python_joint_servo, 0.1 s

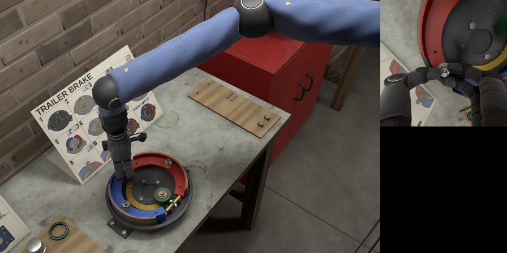R joints 86 8 -109 53 -71 7 17, 966 -26 67, 1 0 -100, -50 86 -1, 6, tips 0 -17 158, 15 16 160, -15 6 158. Torso joints 887. Base. Camera 519 645 1140, 21 -63 -74, -95 -30 -1
arm.servo_j([1.495, 0.134, -1.901, 0.923, -1.240, 0.127, 0.297])
arm.gripper.move(0.006)
arm.move_thumb(0.000, -0.017, 0.158)
arm.move_index(0.015, 0.016, 0.160)
arm.move_middle(-0.015, 0.006, 0.158)
torso.move(0.887)
base.move(0.000, 0.000, 0.000)

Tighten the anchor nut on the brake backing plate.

arm.servo_j([1.469, 0.146, -1.832, 0.915, -1.275, 0.077, 0.581])
arm.gripper.move(0.000)
arm.move_thumb(0.000, -0.008, 0.154)
arm.move_index(0.015, 0.008, 0.156)
arm.move_middle(-0.015, 0.004, 0.157)
